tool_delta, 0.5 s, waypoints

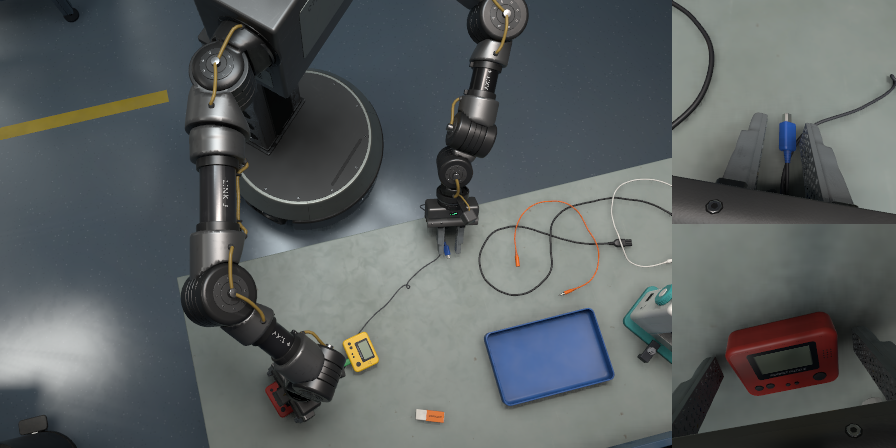R -114 1418 -65, -29 94 -19, 53 -1 -85, 104. L 253 1418 259, 4 71 -70, -100 1 -5, 28. Camera 1436, 0 98 22, 100 0 0

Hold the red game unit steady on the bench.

R500501500500500500500 L500490500500500500499
